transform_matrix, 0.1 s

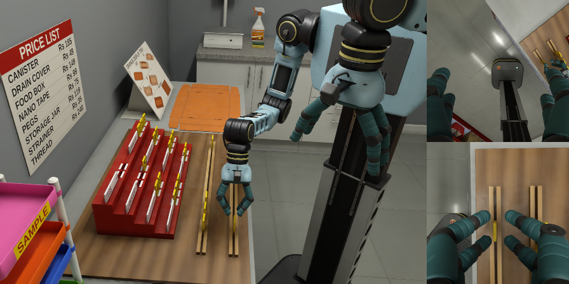R 436 -137 117, 30 24 -92, 64 -77 0, 16, tips 19 -16 131, 19 16 131, -19 16 131, -19 -16 131. L 539 135 491, 0 0 -100, 0 -100 0, 112, tips 19 66 131, 19 -66 131, -19 -66 131, -19 66 131. Base. Camera 1027 304 774, -64 -57 -51, -68 73 4
right matrix: 0.708 0.641 0.297 0.436 0.592 -0.768 0.244 -0.137 0.384 0.003 -0.923 0.117; gripper: 0.016; thumb: 0.019 -0.016 0.131; index: 0.019 0.016 0.131; middle: -0.019 0.016 0.131; ring: -0.019 -0.016 0.131
left matrix: 1.000 0.000 -0.002 0.539 0.000 -1.000 0.001 0.135 -0.002 -0.001 -1.000 0.491; gripper: 0.112; thumb: 0.019 0.066 0.131; index: 0.019 -0.066 0.131; middle: -0.019 -0.066 0.131; ring: -0.019 0.066 0.131
base: 0.000 0.000 0.000

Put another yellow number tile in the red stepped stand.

right matrix: 0.707 0.642 0.298 0.434 0.591 -0.767 0.249 -0.129 0.388 0.000 -0.921 0.096; index: 0.019 0.017 0.131
